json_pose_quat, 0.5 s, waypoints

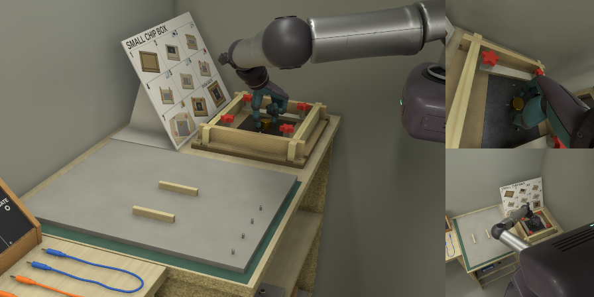R 507 -243 38, -1 -1 -100, -49 -87 1, 27, tips 15 18 124, 15 76 126, 6 43 74, -10 40 63, -21 39 59. Base. Camera 134 1230 630, 29 -87 -41, -94 -34 4
{"arm": {"position": [0.507, -0.243, 0.038], "rotation": [0.003, 0.967, -0.253, -0.002], "gripper": 0.027, "thumb": [0.015, 0.018, 0.124], "index": [0.015, 0.076, 0.126], "middle": [0.006, 0.043, 0.074], "ring": [-0.010, 0.040, 0.063], "little": [-0.021, 0.039, 0.059]}, "base": [0.000, 0.000, 0.000]}

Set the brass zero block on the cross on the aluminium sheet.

{"arm": {"position": [0.502, -0.232, 0.103], "middle": [0.006, 0.044, 0.074], "ring": [-0.010, 0.040, 0.065]}}
